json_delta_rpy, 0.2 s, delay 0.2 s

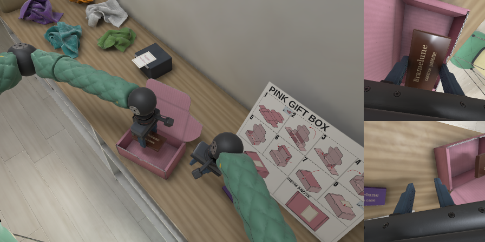R 687 -269 148, -5 37 -93, -14 92 37, 40. L 672 -52 133, 0 0 -100, -99 -15 0, 61. Base. Camera 310 -502 1037, 45 36 -82, 63 -78 0

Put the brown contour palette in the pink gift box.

{"right": {"position": {"x": 0.2, "y": -0.7, "z": -0.3}}, "left": {"position": {"x": -0.4, "y": 0.5, "z": -22.9}, "grip": 0.51}}
